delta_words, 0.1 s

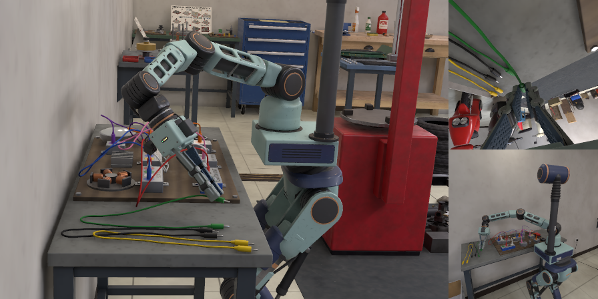R -2 468 1415, 62 75 -24, 33 2 94, 11. Base. Camera 548, 1 25 97, 100 -5 0

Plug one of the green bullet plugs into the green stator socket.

R right 1 up 52 away 3 tipaway 1 ccw 1 tipleft 5 close 11 B500500500
